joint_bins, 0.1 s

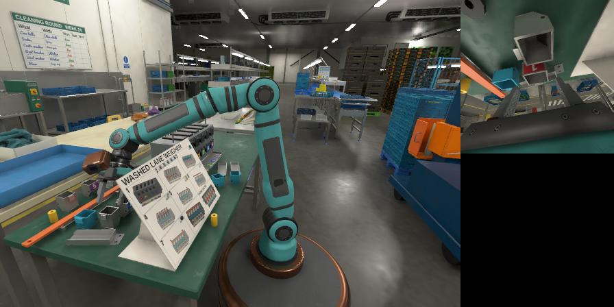R joints -80 8 107 39 63 -95, 54 686 92, -53 23 -82, -39 -92 0, 72. Base. Camera -708 437 531, 91 -23 -34, -24 -97 2

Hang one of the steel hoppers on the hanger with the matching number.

128 129 130 129 126 126 167 128 128 128
